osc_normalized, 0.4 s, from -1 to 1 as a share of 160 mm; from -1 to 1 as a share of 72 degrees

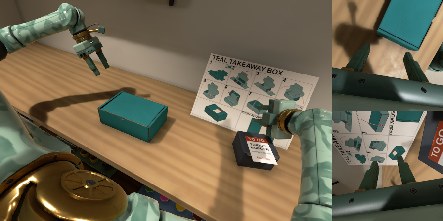R 636 -426 171, 71 50 -49, -41 -27 -87, 38. L 544 206 200, 12 -42 -90, -96 -29 0, 69. Base. Camera 52 -356 523, 72 35 -60, 48 -87 6

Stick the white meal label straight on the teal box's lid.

[-0.002, 0.000, 0.002, 0.000, 0.000, 0.000, 0.31, -0.004, 0.002, 0.003, 0.003, 0.002, 0.000, -0.25, -0.178, 0.264, -0.144]
